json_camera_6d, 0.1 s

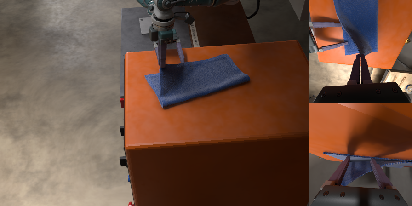R 69 -122 1377, 26 96 -14, 96 -24 16, 64. L 24 -130 1249, -1 73 69, 31 66 -69, 2. Camera 2166, -5 -68 -73
{"right": {"position": [0.069, -0.122, 1.377], "rotation": [-0.120, 0.172, 0.978, 0.958, -0.238, 0.159], "gripper": 0.064}, "left": {"position": [0.024, -0.130, 1.249], "rotation": [0.952, -0.201, 0.231, 0.306, 0.658, -0.688], "gripper": 0.002}}

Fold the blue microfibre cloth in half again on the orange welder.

{"right": {"position": [0.069, -0.121, 1.380], "rotation": [-0.120, 0.161, 0.980, 0.959, -0.238, 0.156], "gripper": 0.064}, "left": {"position": [0.012, -0.135, 1.277], "rotation": [0.952, -0.201, 0.230, 0.305, 0.659, -0.687], "gripper": 0.000}}
